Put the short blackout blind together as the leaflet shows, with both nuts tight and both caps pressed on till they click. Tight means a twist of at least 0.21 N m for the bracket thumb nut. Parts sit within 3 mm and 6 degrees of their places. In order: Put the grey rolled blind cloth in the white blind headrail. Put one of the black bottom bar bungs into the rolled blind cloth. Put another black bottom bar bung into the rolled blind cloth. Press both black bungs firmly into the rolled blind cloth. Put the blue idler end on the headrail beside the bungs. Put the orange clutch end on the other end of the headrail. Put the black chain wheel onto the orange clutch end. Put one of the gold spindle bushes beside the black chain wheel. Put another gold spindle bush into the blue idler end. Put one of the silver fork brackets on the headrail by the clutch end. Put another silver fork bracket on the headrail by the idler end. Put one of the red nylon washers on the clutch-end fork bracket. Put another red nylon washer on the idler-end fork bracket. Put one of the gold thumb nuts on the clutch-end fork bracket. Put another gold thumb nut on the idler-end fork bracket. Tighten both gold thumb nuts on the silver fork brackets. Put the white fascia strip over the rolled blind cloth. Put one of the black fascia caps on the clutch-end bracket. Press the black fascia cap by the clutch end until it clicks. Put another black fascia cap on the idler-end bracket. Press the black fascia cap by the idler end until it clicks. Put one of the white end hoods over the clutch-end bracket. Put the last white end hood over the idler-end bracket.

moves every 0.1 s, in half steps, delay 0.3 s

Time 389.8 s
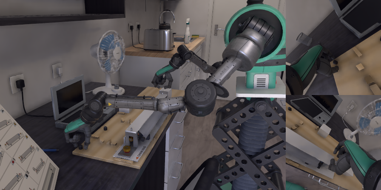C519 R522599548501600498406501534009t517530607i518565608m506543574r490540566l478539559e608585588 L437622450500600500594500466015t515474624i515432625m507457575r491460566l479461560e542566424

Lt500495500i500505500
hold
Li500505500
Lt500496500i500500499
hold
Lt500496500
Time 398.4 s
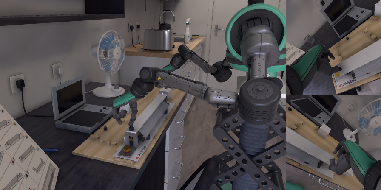C519 R523598549500600498406501534009t517530607i518565608m506543574r490540566l478539559e608585588 L481600454499600499594501466015t515474624i515433625m506457574r490460566l478461560e571558395

L501532496
L504520497t498499501
L502508500
L504496499t498501501
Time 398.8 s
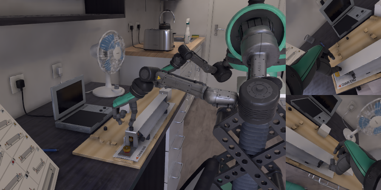C519 R523598549500600498406501534009t517530607i518565608m506543574r490540566l478539559e608585588 L481600454500600499594500466014t516474624i515433625m506457574r490460566l478461560e571558395

L504488499
L502482500
L500484502t501500499
hold
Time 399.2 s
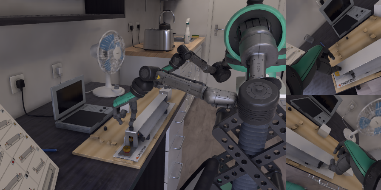C519 R522599548501600498406502534009t517530607i518565608m506543574r490540566l478539559e608585588 L481599453501600499594499466014t514473625i515433625m506457574r490460566l478461560e571558395

hold
hold
hold
R502494518496494501500 L498490502t500501500i499499500
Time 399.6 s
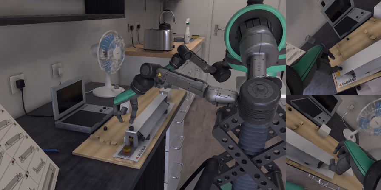C519 R522598548501600498406501534009t517530607i518565608m506543574r490540566l478539559e608585588 L481597454500600499594500466014t515473624i515433625m506457574r490460566l478461560e571558394

R502488538490488502500 L496482509
R503480565482480502500 L481490526500504500500
R507474580476472503500 L469510547500508500500
R505470593474468503500 L458530562502510500500
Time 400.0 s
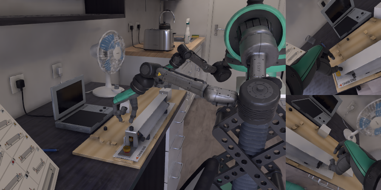C519 R522598550500600496405502532009t517530607i518565608m506543574r490540566l478539559e609585588 L481596454500600499594500466015t515474624i515432625m506457574r490460566l478461560e571557394

R505470593474468503500 L453544569502510500500
R504470589474470503500 L450550572500510500500
R505472583474472503500 L450548574500510502500
R503478565480478502500 L453548575502510502500
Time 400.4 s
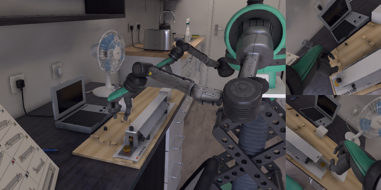C519 R523592567501598480401503512009t517530607i518565608m506543574r490540566l478539559e618581600 L474599464500600500592500461015t515474624i515432625m506456574r490460566l478461560e563558398

R503484542486486503500 L454548573502510502500
R502492520 L456544564500510500500
R501498506498498500500 L463538555500508500500
L474528540500506502500
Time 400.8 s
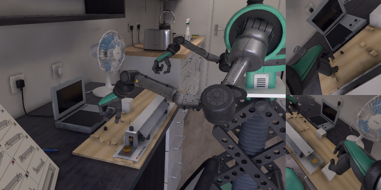C519 R524587581503594466400501494009t517530607i518565608m506543574r490540566l478539559e624575608 L464609479500600500589500454015t515474624i515432625m506456574r490460566l478461560e552567412

L485518528
L493508514
hold
hold
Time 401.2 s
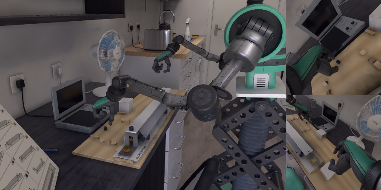C519 R524587583503593464400501492009t517530607i518565608m506543574r490540566l478539559e624575608 L457616489500600499586500450015t515474624i515432625m506456574r490460566l478461560e545571425

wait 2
L500508498
L499518496
L499526496
L498526498
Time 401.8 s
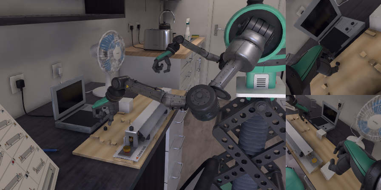C519 R524587583503593464400501492009t517530607i518565608m506543574r490540566l478539559e624575608 L456616490500600500586500450015t515474624i515432625m506456574r490460566l478461560e545571427

L500522498
L500512500
hold
hold
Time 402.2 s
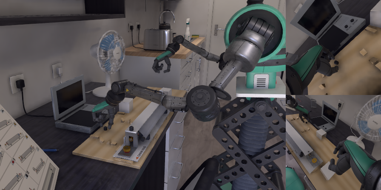C519 R524587583503593464400501492009t517530607i518565608m506543574r490540566l478539559e624575608 L456621489500600500586500450015t515474624i515432625m506456574r490460566l478461560e545572428

Lt500498500i500502500
Lt500496500i500504500
hold
Lt500496500i500505500
Lt500497500i500505500
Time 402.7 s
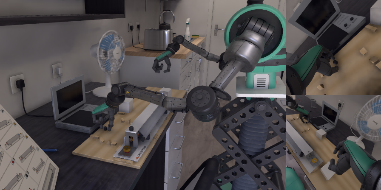C519 R524587583503593464400501492009t517530607i518565608m506543574r490540566l478539559e624575608 L456622489499600500586500450015t515474624i515432625m506456574r490460566l478461560e546572428

Lt500497500i500505500
Lt500497500i501506500
Lt500497500i501506500
Lt500496500i501507499
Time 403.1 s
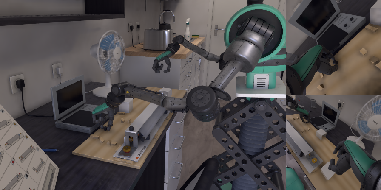C519 R524587583503593464400501492009t517530607i518565608m506543574r490540566l478539559e624575608 L456622489499600500586500450008t515469624i515436626m506456574r490460566l478461560e546572428

Lt501497499i501506498l501500499
Lt501491497i501509496m500500497r500500498l501500498
Lt501487495i502513495r500500497l501500497
Lt501487496i502512496m500500497r500500497
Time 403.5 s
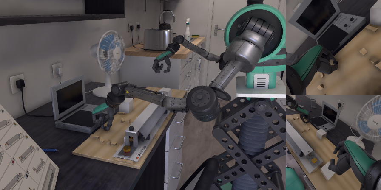C519 R524587583503593464400501492009t517530607i518565608m506543574r490540566l478539559e624575608 L456622489499600500586500450005t515468625i516440626m506456574r490460566l478461560e546572428

L500490500t501492498i501508498m500500497r500500497l501500497
L505476503t501496499i501505499m500500497r500500497
L518464519m500500497l500500498
L536460537t501495499m500500497r500499498l500499498
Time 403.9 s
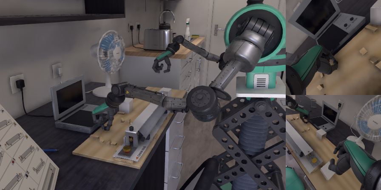C519 R524587583503593464400501492009t517530607i518565608m506543574r490540566l478539559e624575608 L456622489500600500586500450003t515466624i516441625m507456571r490460563l479461557e546572428

L557464556m500500497r500499498
L571468567t501493498i501507498
L576470572t501492498i501508498m500499498r500499498l500499499
L578470569t501490497i501509497m500499498l500499498
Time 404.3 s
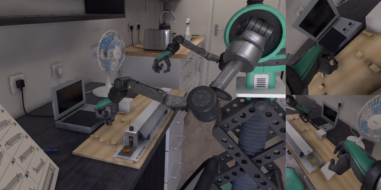C519 R524587583503593464400501492009t517530607i518565608m506543574r490540566l478539559e624575608 L459616493499600500586500450004t515467624i516440626m507456568r490460560l479461554e546572427

L578470567t501489497i501511496m500499498r500499498
L580470567t502488496i502512496m500500498
L580468567t502487496r500499498l500499499
L580470567
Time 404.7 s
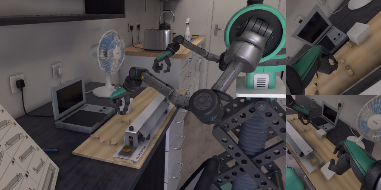C519 R524587583503593464400501492009t517530607i518565608m506543574r490540566l478539559e624575608 L475610507499600500586501450004t515467624i516441626m507455565r490458558l478459553e549576429

L580472567t501488496
L580472569
L580474569498500500500
L578478569
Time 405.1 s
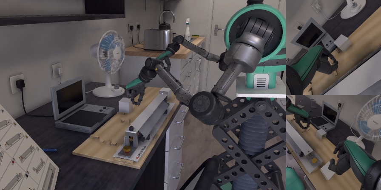C519 R524587583503593464400501492009t517530607i518565608m506543574r490540566l478539559e624575608 L491604521499600500586501450004t515466624i516441626m507455563r490458556l478458551e550579436

L576486572
L574492572
L565500568t501490497i501510496r499499500
L554506560t502489497i502512496
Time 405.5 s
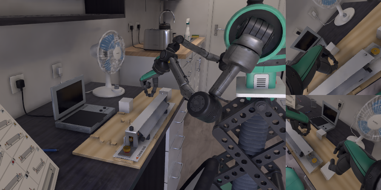C519 R524587583503593464400501492009t517530607i518565608m506543574r490540566l478539559e624575608 L507598535499600500587501450003t515466624i516441626m507455563r490457556l478458551e551583447

L538508543t501490497i501510496
L522506528t501494498i501506498
L509504514t501495499i501505499m500500501r500501501l501501501
Li501505499m500500502
